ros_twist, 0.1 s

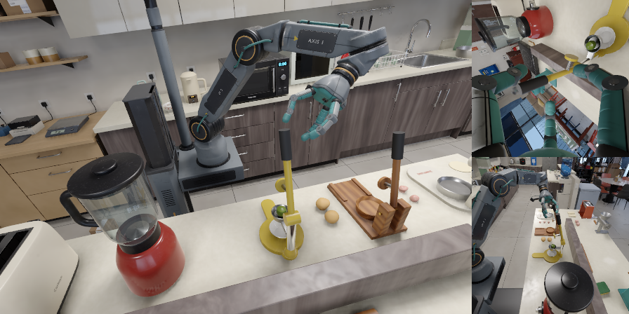R 285 -438 352, -74 -24 -63, 64 -51 -57, 76, tips 0 -46 147, 40 23 147, -40 23 146. Camera 47 -908 617, 11 83 -54, 97 -20 -10

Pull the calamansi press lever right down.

twist: {linear: {x: -0.174, y: -0.082, z: 0.038}, angular: {x: -0.20, y: 0.33, z: -0.47}}
gripper: {position: 0.076}
thumb: {thumb_x: 0.000, thumb_y: 0.000, thumb_z: 0.000}
index: {index_x: 0.000, index_y: 0.000, index_z: 0.000}
middle: {middle_x: 0.000, middle_y: 0.000, middle_z: 0.000}
